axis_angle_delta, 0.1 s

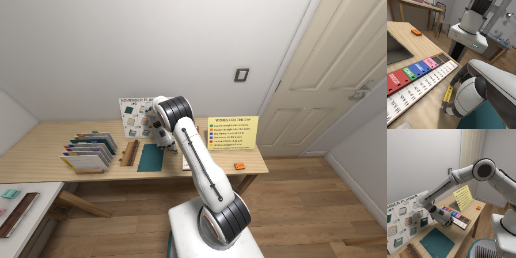R 558 58 35, 1 -22 -98, -100 -2 -1, 38, tips 22 25 177, 21 106 178, 9 64 89, -14 61 80, -31 59 73. Base. Camera 17 128 781, 64 -25 -73, -37 -93 0

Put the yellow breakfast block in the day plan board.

position: 0.1 -0.1 1.6; rotation: -0.85 0.52 -0.11 0.6; gripper: 5.3; thumb: 0.0 -1.2 0.0; index: 0.1 1.3 0.0; middle: 0.0 -0.2 0.9; ring: 0.0 -0.1 0.6; little: 0.0 -0.2 0.6
base: 0.0 0.0 0.0
